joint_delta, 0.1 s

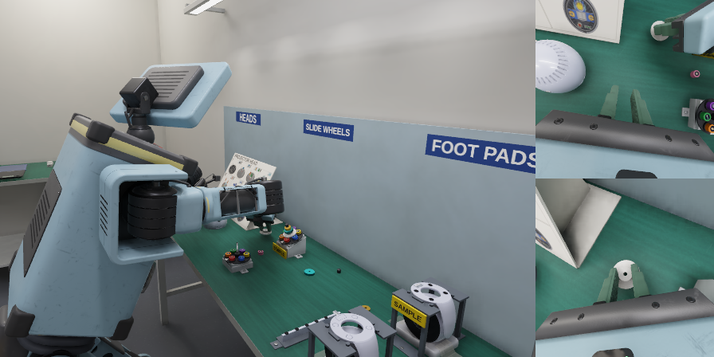R joints 110 -7 -106 62 -115 46 48, 618 152 42, 48 33 -81, 58 -81 1, 23. L joints 80 63 -64 136 -131 81 60, 452 247 94, 49 -8 -87, -16 -99 0, 23. Torso joints 409. Base. Camera -130 -927 578, 56 79 -24, 82 -57 1

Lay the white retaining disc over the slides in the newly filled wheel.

R545562504637482531556494
